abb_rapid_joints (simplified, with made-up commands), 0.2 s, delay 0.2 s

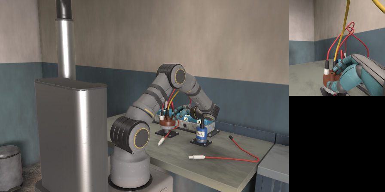R joints 5 41 -5 90 84 78 -80, 530 134 124, -28 76 -59, 77 54 34, 29, tips 12 19 105, 18 60 106, 3 60 106. Torso joints 519. Base. Camera -478 -504 463, 75 63 -19, 64 -77 1
MoveAbsJ [5.0,41.0,-5.3,89.8,84.5,78.4,-79.8], v10, fine, tool0;
g_MoveTo 29.3;
Set_thumb [12.4,18.6,104.6];
Set_index [17.8,60.4,105.8];
Set_middle [3.3,60.5,105.6];
Set_torso [518.6];
Set_base [0.0,0.0,0.0];

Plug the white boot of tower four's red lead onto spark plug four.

MoveAbsJ [2.0,39.5,-6.4,87.3,73.2,81.3,-89.0], v80, fine, tool0;
g_MoveTo 29.4;
Set_thumb [12.6,18.5,104.6];
Set_index [17.7,60.5,105.8];
Set_middle [3.3,60.6,105.5];
Set_base [0.0,-0.1,0.0];
